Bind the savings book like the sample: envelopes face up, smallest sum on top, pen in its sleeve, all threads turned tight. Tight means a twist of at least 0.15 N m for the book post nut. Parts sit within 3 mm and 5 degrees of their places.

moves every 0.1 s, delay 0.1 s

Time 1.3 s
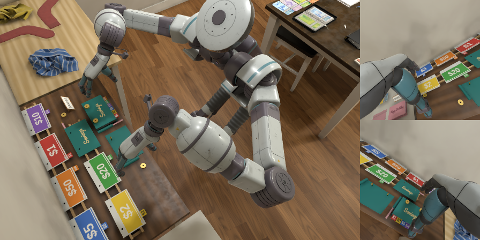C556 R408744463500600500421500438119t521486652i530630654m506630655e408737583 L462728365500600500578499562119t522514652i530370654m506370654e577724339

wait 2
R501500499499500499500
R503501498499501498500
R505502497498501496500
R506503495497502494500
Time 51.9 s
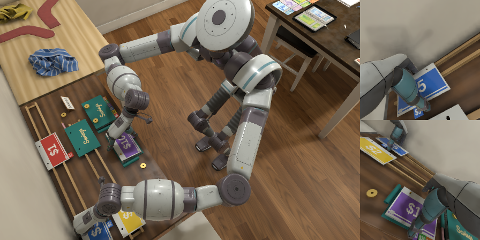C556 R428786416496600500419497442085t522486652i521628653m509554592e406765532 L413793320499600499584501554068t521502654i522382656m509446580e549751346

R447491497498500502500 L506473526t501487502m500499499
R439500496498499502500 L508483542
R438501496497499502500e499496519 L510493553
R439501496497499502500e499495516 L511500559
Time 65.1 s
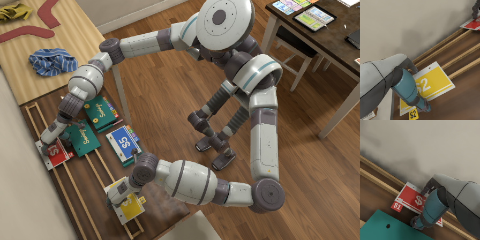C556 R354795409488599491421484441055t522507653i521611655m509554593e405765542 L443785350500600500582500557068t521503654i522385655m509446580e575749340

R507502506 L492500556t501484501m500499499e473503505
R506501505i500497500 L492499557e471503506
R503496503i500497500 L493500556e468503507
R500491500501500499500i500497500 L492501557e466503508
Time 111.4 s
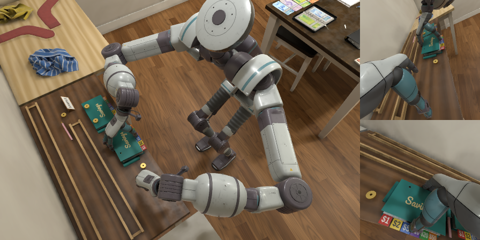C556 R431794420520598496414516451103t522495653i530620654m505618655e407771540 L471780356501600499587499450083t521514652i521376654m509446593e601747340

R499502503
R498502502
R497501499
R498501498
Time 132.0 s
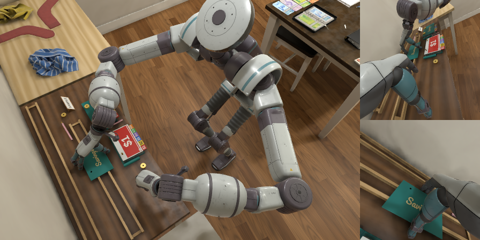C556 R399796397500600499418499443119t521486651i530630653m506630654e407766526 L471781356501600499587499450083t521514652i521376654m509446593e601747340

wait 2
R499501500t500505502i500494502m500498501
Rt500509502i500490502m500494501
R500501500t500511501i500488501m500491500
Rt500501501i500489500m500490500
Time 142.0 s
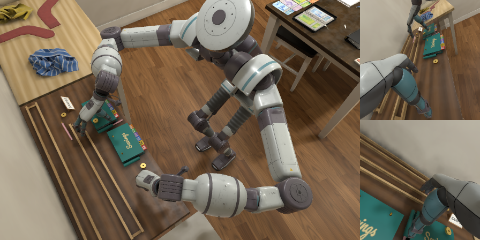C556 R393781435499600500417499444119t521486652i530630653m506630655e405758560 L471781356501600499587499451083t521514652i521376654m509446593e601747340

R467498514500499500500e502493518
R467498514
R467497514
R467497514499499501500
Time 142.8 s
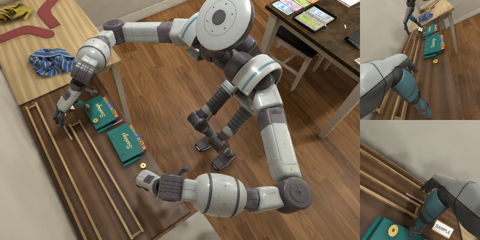C556 R368779445499600499418499442119t521486652i530630653m506630655e407755570 L471780356501600499587499451083t521514652i521376654m509446593e601747340

R477499510500499500500
R486499506
hold
hold
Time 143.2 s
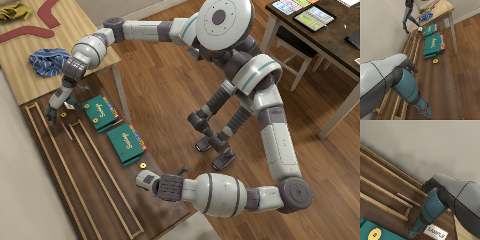C556 R362779447499600500419499442119t521486652i530630653m506630655e407754572 L471780356501600499587499451083t521514652i521376654m509446593e601747340

hold
hold
hold
Rt500503501i500493501m500497500
Rt500507501i500490501m500493500
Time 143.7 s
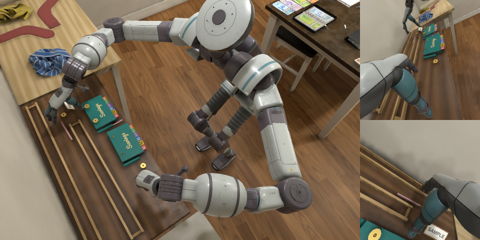C556 R362779447499600499419499442119t521487652i530628654m506630655e407754572 L471781356501600499587499450083t521514652i521376654m509446593e601747340

Rt500510501i500488501m500490500
Rt500510501i500490500m500489500
Rt500510500i500490500m500489500
Rt500510500i500496500m500490500
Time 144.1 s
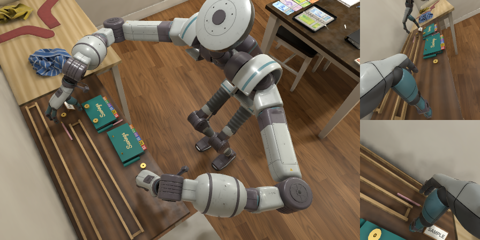C556 R362779447499600499419499442095t521499653i530613655m506616655e407754572 L471781356501600499587499450083t521514652i521376654m509446593e601747340

Rt500504500i500496500m500495500
Rt500503500m500496500
Rt500502500m500499500
Rt500508500i500496500m500498500
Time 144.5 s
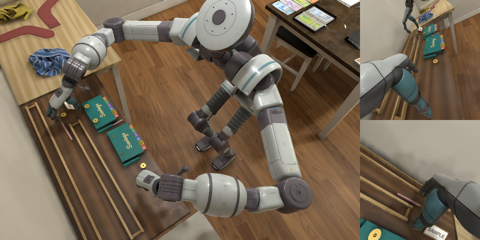C556 R362779447499600499419499442084t521505653i530609655m506610655e407754572 L471781356501600499587499450083t521514652i521376654m509446593e601747340

Rt500501500i499500500m500499500
Ri500501500
Rt500498500
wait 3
Rt500497500i499503500m500494498
Rt500491501i496507501m500473488
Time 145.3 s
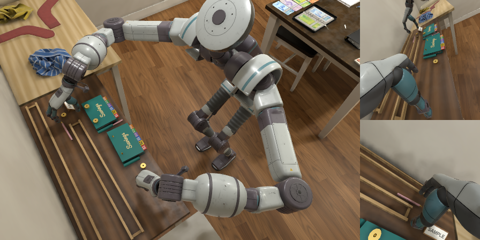C556 R362779447499600499419499442082t521507653i530610655m506608654e407754572 L471781356501600499587499450083t521514652i521376654m509446593e601747340

Rt500486500i494515500m501455467
Rt500485499i493513499m502456452
Rt500488498i495508498m504475454
Ri498505498
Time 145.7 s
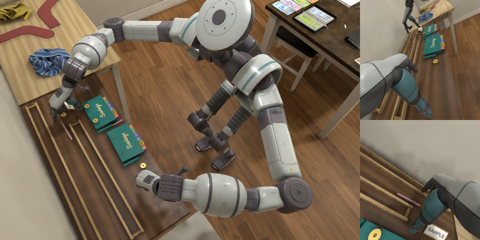C556 R362779447499600499419499442081t521489653i522626654m508556605e407754572 L471781356501600499587499450083t521514652i521376654m509446593e601747340

Rm500498490
Rm500499497
hold
R499501500501500498500t500508502i499496501
R499503499503500495500t500512502i499492501m500500499
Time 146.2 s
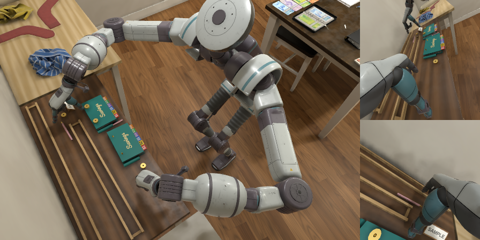C556 R362779447499600500419499442083t521486652i522626654m509554594e407754572 L471781356501600499587499450083t521514652i521376654m509446593e601747340

R499505498505500493500t500514501i500490500
R499506498506500492500t500511500i500492499
R498506499506500491500t500509499
R498505499506500491500t500503500i500500499
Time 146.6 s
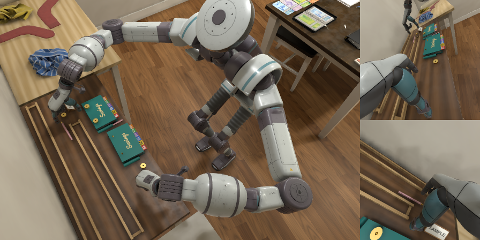C556 R362781447509599506419511442060t521503654i521612655m509554593e405754566 L471781356501600499587499451083t521514652i521376654m509446593e601747340

R498505499506500492500t500503500i500498500
R499505499506500492500t500502500i500497500
R499506499506500492500t500508500i500492500m500500497
R498506499506500492500t500501500i500499500m499500500
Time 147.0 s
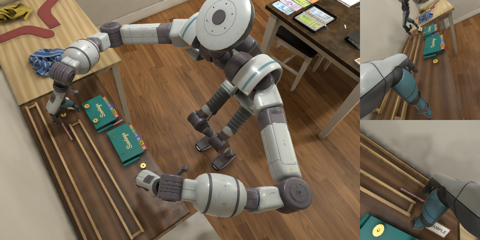C556 R362783447521597515421525444054t522507653i521609655m509554593e404753559 L471781356501600499587499451083t521514652i521376654m509446593e601747340

R499505499504500494500m500500501
Rt500497500
hold
hold
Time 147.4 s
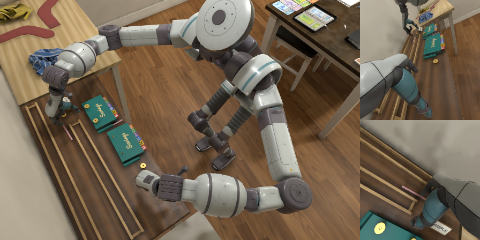C556 R361784447527594519423533445053t522508653i521609655m509554593e404753556 L471781356501600499587499450083t521514652i521376654m509446593e601747340

hold
R500500500501500500500
R500502500
R501507499
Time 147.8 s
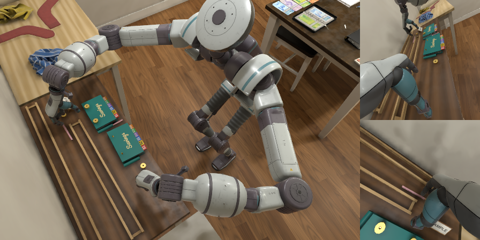C556 R362784447527594520423533445054t522507653i521609655m509554593e404753556 L471781356501600499587499450083t521514652i521376654m509446593e601747340

R502513499
R502515499
R501514499500501500500e501503503
R500510499
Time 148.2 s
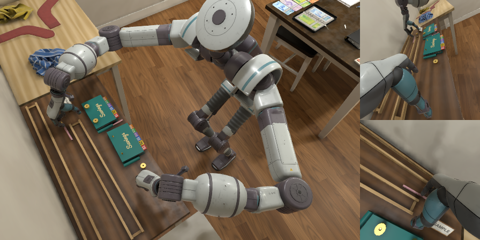C556 R362789447527594520423534445054t522507653i521609655m509554593e404755556 L471781356501600499587499450083t521514652i521376654m509446593e601747340

R500506500
R500503500
R499503502
R495502507
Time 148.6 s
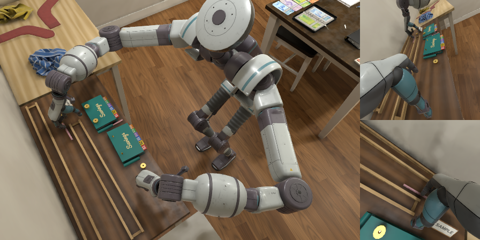C556 R362791447527594520423533446054t522507653i521609655m509554593e404755556 L471780356501600499587499450083t521514652i521376654m509446593e601747340

R490501514
R486501521500500499500
R483501524
R482502526
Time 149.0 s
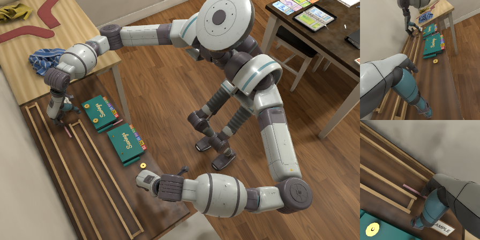C556 R358791452527594519423533446054t522507653i522609655m509554593e405755561 L471781356501600499587499451083t521514652i521376654m509446593e601747340

R483502525
R485502523e502495514
R488501519i500502500
R492498512
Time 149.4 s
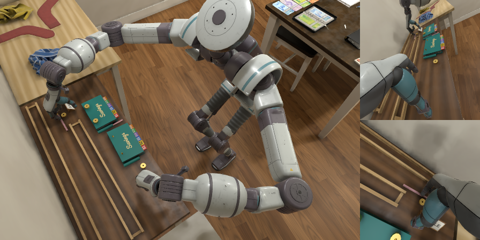C556 R351791461527594519423533446053t522507653i522608655m509554593e406754567 L471781356501600499587499451083t521514652i521376654m509446593e601747340

R496493506
R499486501
R500481500i500499500
R500481499
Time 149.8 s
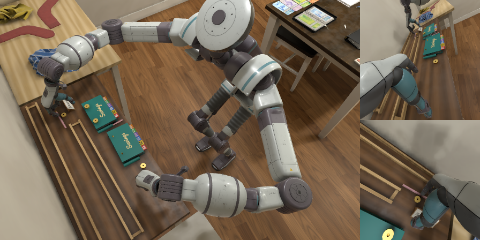C556 R350788464528594519423534446054t522507653i522610655m509554593e405752567 L471781356501600499587499450083t521514652i521376654m509446593e601747340

R500484500
R500491500
hold
hold
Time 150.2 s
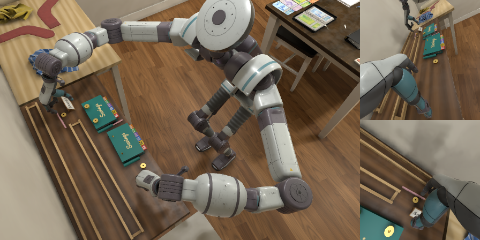C556 R350782464528594519423534446054t522507653i522609655m509554593e405750566 L471781356501600499587499450083t521514652i521376654m509446593e601747340

hold
R500500497499500502500t500503500i500497500
R500500495498499503500t500505498i500493497
R500500493497499504500t500509493i500491492
R501500491497499505500t502511485i502490487
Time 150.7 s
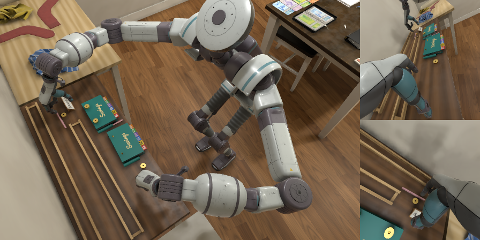C556 R350782462525595518423531445047t522511652i522603653m509554593e405751567 L471781356501600499587499450083t521514652i521376654m509446593e601747340

R501501489496499506500t503511482i503491484
R501501488495499507500t502507487i503491489
R501501487494499508500t500507494i501491494
R501501485494499509500t500508498i501491498
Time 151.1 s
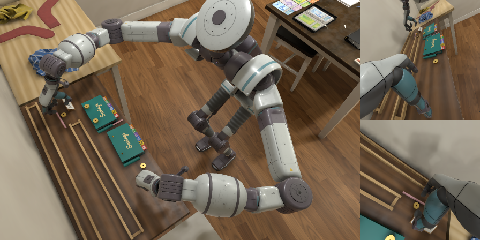C556 R350783458516598513421521442027t525524634i525590636m509554593e406753568 L471781356501600499587499450083t521514652i521376654m509446593e601747340

R501502483493498509500t500509500i501490500
R501504483493498509500i501495500e502504505
R500507485494499507500t500506500i501495500
R500508488496499506500t500500499i500499500
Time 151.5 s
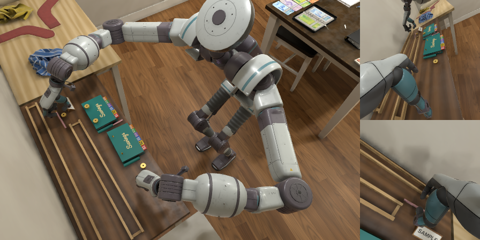C556 R350784450503600503421504439012t524535634i526580635m509554593e406755570 L471781356501600499587499450083t521514652i521376654m509446593e601747340

R500511491497500504500t500498499i500496499m500500499
R500512494498500503500t500497500i500499500m499500500
R500513496t500502500m499500500
R500513496t500504500m500500501
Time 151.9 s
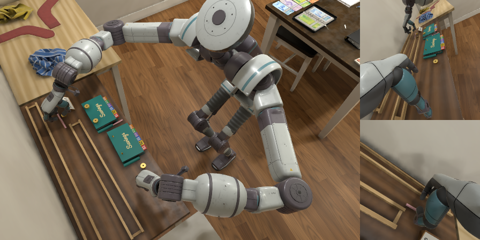C556 R349788447499600500421500439012t524533633i526578635m508554593e407757570 L471781356501600499587499450083t521514652i521376654m509446593e601747340

R500512497t500505500m501500500
R500512497t500501500i500498500
R500510498t501503498i501495498m500500497
R500509498t500501500i500501500m499500500
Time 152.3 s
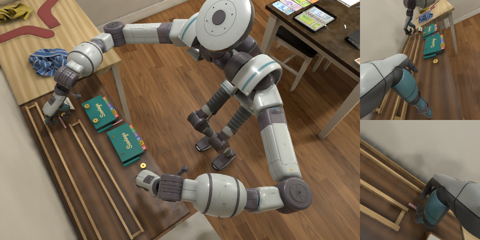C556 R350794446499600500421499439007t524537633i527576635m509554592e407760569 L471781356501600499587499451083t521514652i521376654m509446593e601747340

R500506498i500502501m500500501
R500505498i499503501
R500503499
hold
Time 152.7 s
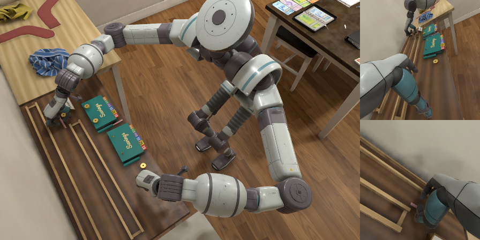C556 R350796445499600500421499439007t524538633i526578635m509554593e407760569 L471781356501600499587499451083t521514652i521376654m509446593e601747340

hold
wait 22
R501507500
R502514501499499500500
R501517501
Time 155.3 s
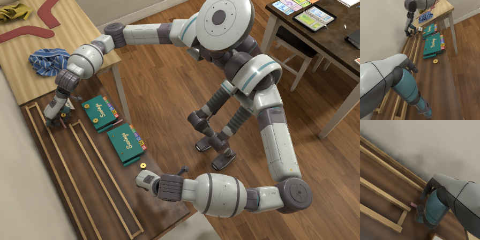C556 R350797445499600500421499439007t524538633i526578635m509554593e408762570 L471780356501600499587499450083t521514652i521376654m509446593e601747340

R500513501
R500508499e500500500
R501506499
R500503500
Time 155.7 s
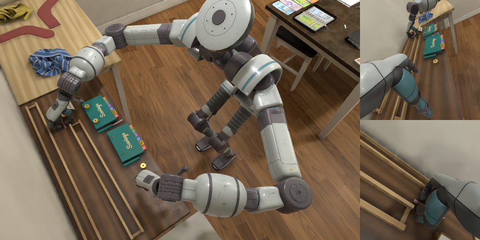C556 R350802445499600499421499438007t524538633i526578635m509554593e408762570 L471781356501600499587499451083t521514652i521376654m509446593e601747340

hold
hold
R500501500t500502500i500499501
Rt500506500i501496501
hold
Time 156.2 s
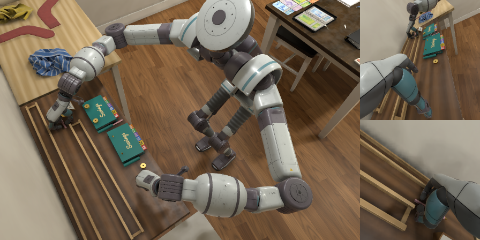C556 R350802445499600499421499438006t524539633i526577635m509554593e408762570 L471781356501600499587499451083t521514652i521376654m509446593e601747340

R500501500i501495500
Rt500502500i500495500
Rt500502500i500495500
Rt500503500i500496500
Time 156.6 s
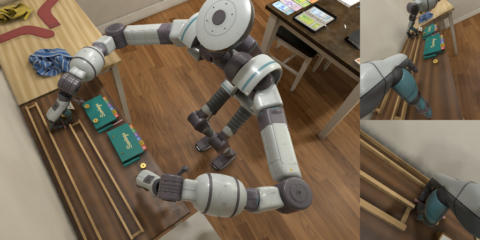C556 R350802445499600499421499438000t524544633i527571635m509554593e408762570 L471781356501600499587499450083t521514652i521376654m509446593e601747340

Rt499500500i500498500
Rt500501499m500500499
Rt500502498i500498498m500499496
hold
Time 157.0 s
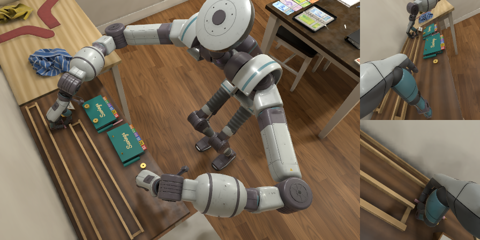C556 R350802445499600499421499438000t524545633i527569635m509554592e408762570 L471781356501600499587499450083t521514652i521376654m509446593e601747340

Rt501503499i501497499m500500496
R500499500m500500496
R500497500m500500496
R500495500i500497499m500500496
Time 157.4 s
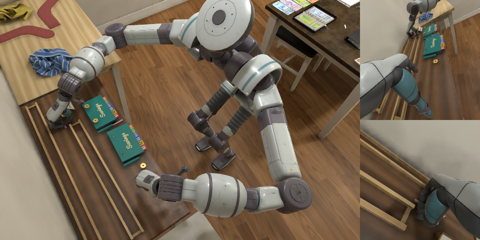C556 R350802445499600499421499438000t524546633i528569635m509554586e408762570 L471781356501600499587499450083t521514652i521376654m509446593e601747340

R500493500t500503499m500500496
R500491500
R500484500m500501497
R501476500
